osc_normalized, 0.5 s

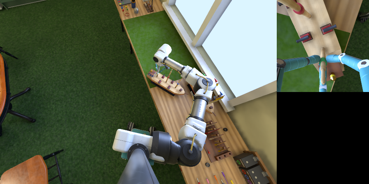R 654 -50 180, 0 0 -100, -27 96 0, 13, tips 0 -12 201, 11 7 201, -11 7 201. Base. Camera 34 6 1194, 35 8 -93, 21 -98 0

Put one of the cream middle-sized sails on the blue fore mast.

[0.000, 0.000, 0.000, 0.000, 0.000, 0.000, 0.64, 0.000, -0.075, -0.005, 0.060, 0.030, -0.013, -0.060, 0.029, -0.012, 0.000, 0.000, 0.000]
